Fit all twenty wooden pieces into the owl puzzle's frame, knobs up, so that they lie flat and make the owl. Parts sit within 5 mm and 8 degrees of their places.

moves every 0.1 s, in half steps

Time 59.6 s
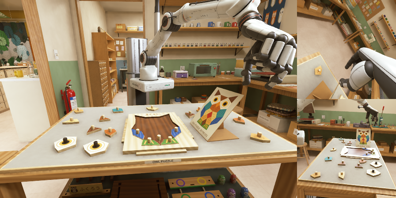C516 R591518363474596489543501410026t521533677i521600678m509561605r486557594l470555585e536444486

R553586514496472500500
R533598515497486499500
R520598513497494499500
R516588511497496499500
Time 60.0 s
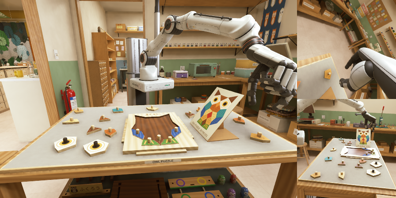C516 R600534365474595484555501416026t521533677i521600678m509561605r486557594l470555585e540449485

R510574508499496498500
R504562507
R500542504
R499528503
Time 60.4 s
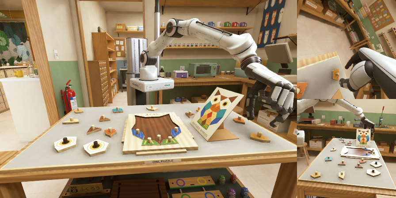C516 R602551366474595483557500418026t521533677i521600678m509561605r486557594l470555585e542453483

R499514503
R498506501
hold
hold
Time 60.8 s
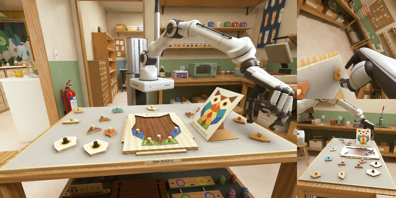C516 R603553366475595483556500417026t521533677i521600678m509561605r486557594l470555585e543454483

hold
hold
R500508500t500504500i500496500
R502520499t500506500i500494500
R501528497t500506500i500494500
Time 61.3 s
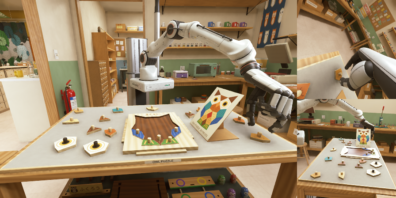C516 R603556366475595483556500417019t521538677i522596678m509561605r486557594l470555585e543456482

R500528496t500505500i500494500
R498522497t500505500i500494500
R497518499t500505500i500494500
R497510499t500505500i500493500
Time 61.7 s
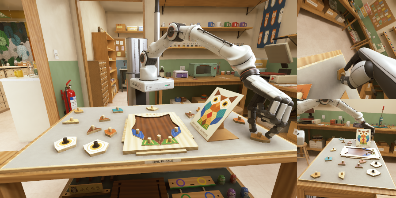C516 R603561365474595483556500417009t522544677i522589679m509562605r486557594l470555585e544459480

R497504499t500505500i501493500
Rt500505500i501493500
Rt500505500i501493500
Rt500506500i501493500
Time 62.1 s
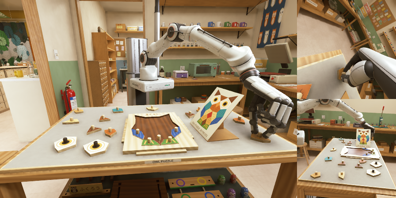C516 R603561365475595483556500417001t522549677i523581679m509562605r486557594l470555585e544460480

Rt500502499i500497499
Rt500505498i500494498m500500498r500501498l500500499
Rt501507497i501493497m500499495r500500496l501500496
Rr500500496
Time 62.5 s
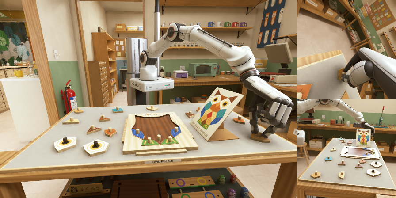C516 R603562365475595483556500417000t522550677i523580679m509562603r486557592l470555583e544460480

Rt500508498i501492498m500500495r500500496l501501496
R498494501m500500495r500500496l501501496
R498482501r500501496
R498464501m500500496r500501496l500501497
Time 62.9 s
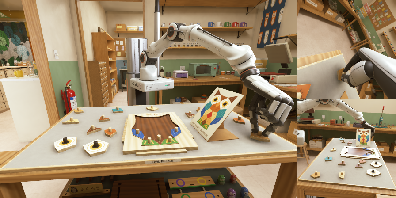C516 R603559365475595483556500417000t521550677i523579679m509561597r486557586l470556578e544459480

R497442502
R496422500m500501496r500501497l500501497
R494404499
R492392498m500501497r499502498l500501498
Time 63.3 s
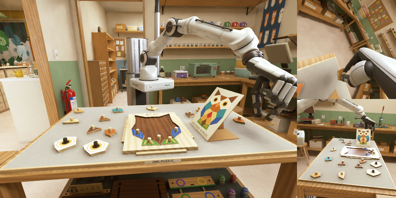C516 R602545364475595482557499417000t521550677i523579679m509562593r486558583l470558575e542452483

R488388496
R481388493500502500500
R467394488500508500500
R448404485501518502500
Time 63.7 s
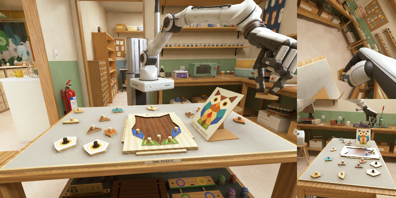C516 R598521363475595482554499416000t521550677i523579679m509563591r485559582l469559574e538446486

R423434489501538502500
R401466493500556500500
R390492500500564500500
R387512504499564503500
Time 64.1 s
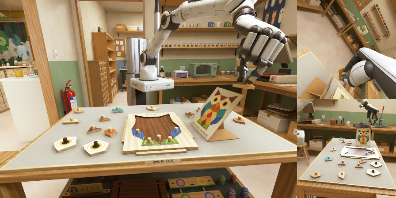C516 R576513362471596495516499401000t521550677i523579679m509563591r485559582l469559574e534442487

R393532505500556504500
R396546503500552504500
R399556504502548503500
R400558505501546502500
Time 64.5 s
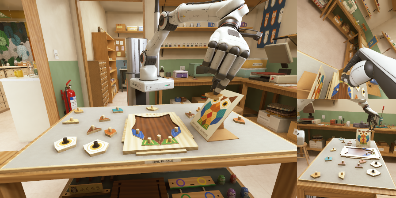C516 R554522363471595507478500402000t521550677i523579679m509563591r485559582l469559574e531443484

R400560505499546503500
R400560505500546504500
R398560507500546504500
R398560507499546503500
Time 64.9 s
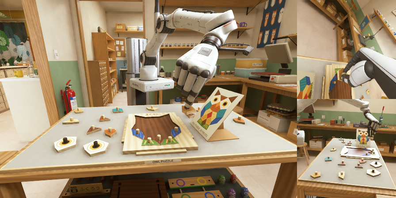C516 R533535364474595516446500416000t521550677i523579679m509563591r485559582l469559574e527448479

R398558507501546502500
R399556508501546502500
R405552510501544502500t502507498r500501499
R412544510499540503500
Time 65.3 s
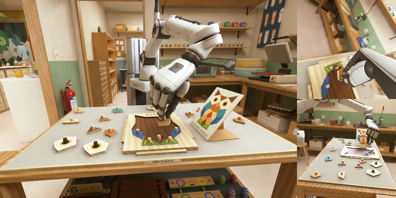C516 R513546366481595524421500438000t521550677i523579679m509563591r486560582l469559574e522456472

R430540508499532503500
R448536507501524502500
R471532506501514502500
R486524504
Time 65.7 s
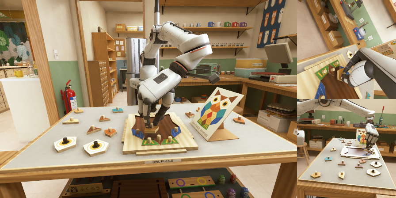C516 R504553367485595527413500451000t522550677i523579679m509563591r486560581l469559574e518464467

R495514503
R499506503
hold
hold
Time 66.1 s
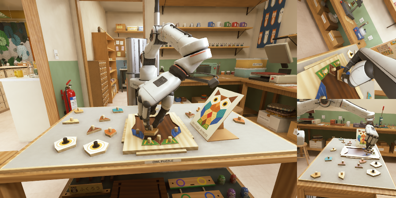C516 R503555367484595527413499451000t522550677i523579679m509563591r486560581l469559574e518465467

hold
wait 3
R500502500
R499506498
R500510500501500502500
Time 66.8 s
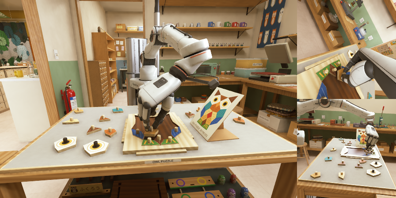C516 R504556366484595527413499451000t522550677i523579679m509563591r486560581l469559574e518466467

R499510503
R501508502500500500500
R500506500
R499506498
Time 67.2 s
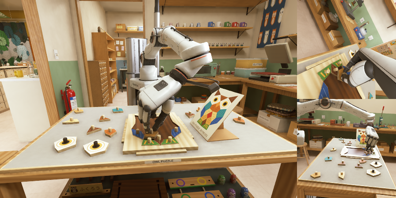C516 R504559366484595527413499451000t522550677i523579679m509563591r486560581l469559574e518468466

R498504497
R497502492
R498500489
R499500491
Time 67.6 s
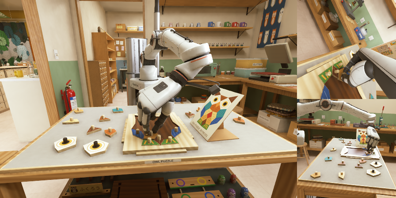C516 R503560364484595527413499451000t522550677i523579679m509563591r486560581l469559574e518472465

R499500494
R498498497
R498500501
hold
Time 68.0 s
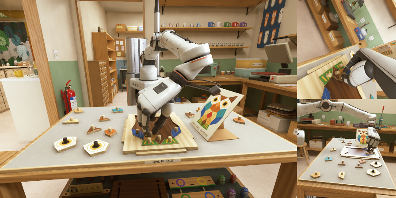C516 R503560363484595527413499451000t522550677i523579679m509563591r486560581l469559574e518474464

hold
hold
R498500501t500504499i501496499
Rt501500500i500499500
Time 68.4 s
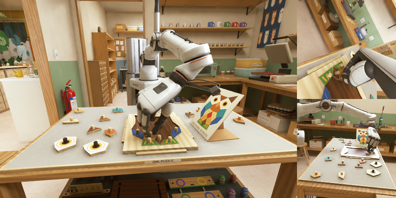C516 R503560363484595527413499451000t522549677i523579679m509563591r486560581l469559574e518474464

R499500503t500499500i500501500
Rt500499500i499502500
Rt500498500i499503500
R501494502t500497500i499503500
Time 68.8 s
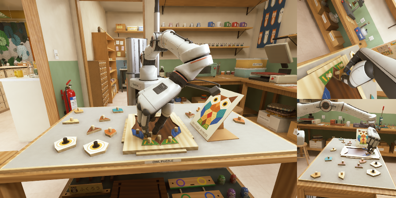C516 R503560363484595527413499451004t521547677i522581679m509563591r486560581l469559574e518474464

R499482503t500492499i499512499m500498504r500498503l500499502
R498468504t500488500i499515499m500499507r500496505l500499505
R484462512497502499500t500487500i499516500m500500505r500498509l500499504
R466464525496504498500t500493500i499509500m500500503
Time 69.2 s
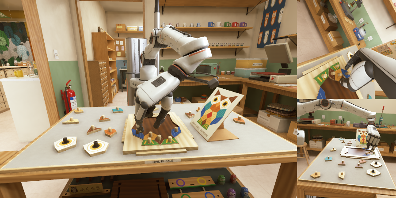C516 R501554364484595526412499452024t521534677i522598678m509562597r486557589l469557578e517469465

R446476543495506496500t500498500m500500503r500501505l501498505
R430488555495508496500m500500503r500500503l501498506
R420494564494508499500t500501500m500500503r500500503l501498504
R416494566494508499500m500500503l501500502
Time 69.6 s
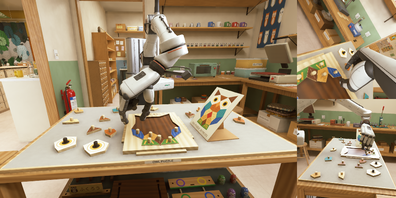C516 R486552376488597523410499456026t521533677i521600678m509561601r486557593l470555584e510450473

R414496567493508497500i500499500m500500503
R411498569493508497500m500500503
R411498569493510497500m499500503
R413498568494510499500m499501503
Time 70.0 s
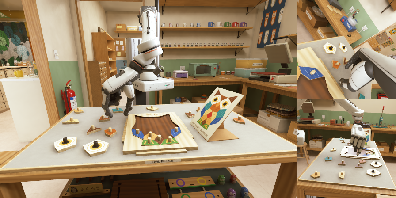C516 R467552390492598518407499463025t521534677i521600678m509561604r486557594l470555584e501436482

R413496568494508499500
R414496570494508499500
R414496570494510499500
R413498568494508499500
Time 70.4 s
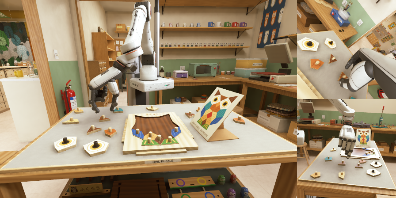C516 R448552404495599513405500468025t521534677i521600678m509562605r486557594l470555584e493427492

R413498568494508499500
R412496571493510500500
R412496571493510500500
R414498570493508500500
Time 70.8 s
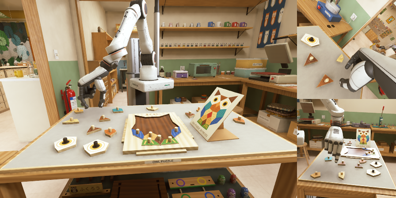C516 R429552419498600508403500475025t521534677i521600678m509562605r486557594l470555584e486422501

R413498568493508500500
R414496567494508501500
R421498563496508500500
R430498558496508500500
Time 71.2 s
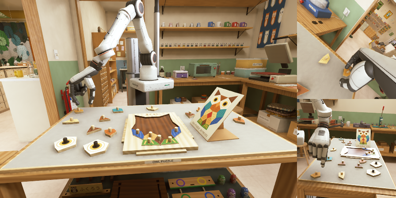C516 R413552431499600504402500479025t521534677i521600678m509562605r486557594l470555584e479419508

R441498548496506500500
R451498539497506502500
R466502528497504502500
R480506517
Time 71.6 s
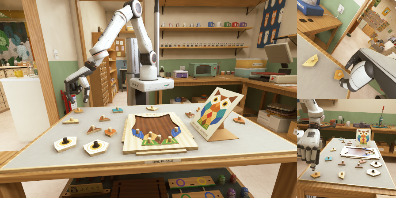C516 R402552439500600501401500483025t521534677i521600678m509562605r486557594l470555584e475418512

R490506511499502503500
hold
R501500502
R503498501500500500500
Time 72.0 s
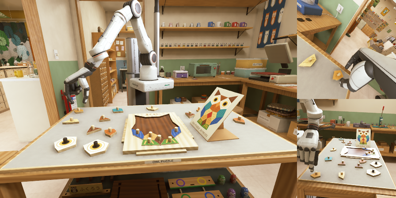C516 R400553440499600500401499484025t521534677i521600678m509562605r486557594l470555584e475418512

hold
R501498502
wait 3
R504498500
hold
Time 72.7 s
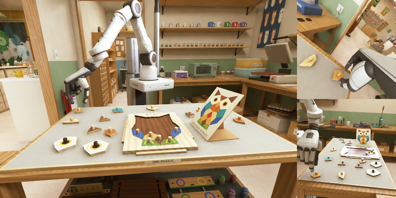C516 R401553440499600500401499484025t521534677i521600678m509562605r486557594l470555584e475418512

hold
hold
R500508496t500505500i500494500
R499518491
R501526490502500499500t500505500i500494500
